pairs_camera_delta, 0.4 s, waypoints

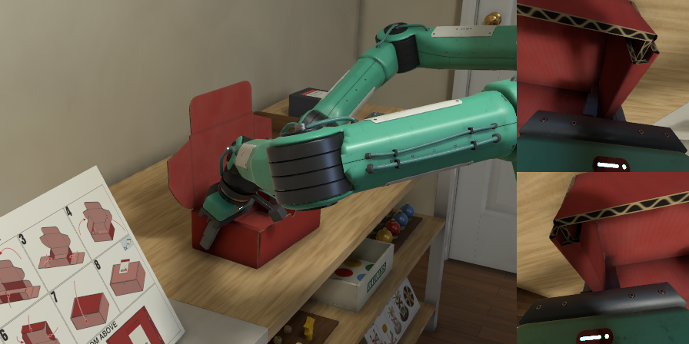R 35 72 1642, -40 74 54, -55 28 -78, 10. L -93 132 1462, -39 75 54, -55 28 -78, 16. Base. Camera 664, 2 -94 -35

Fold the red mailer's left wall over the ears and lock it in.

R: position x=+0 y=+6 z=+4 rotation rx=+0.6 ry=-0.5 rz=+0.7 grip=-1 | L: position x=-2 y=-8 z=-1 rotation rx=+0.7 ry=-0.7 rz=+1.0 grip=-1 | base forward=+0 left=+0 turn_left=+0.0
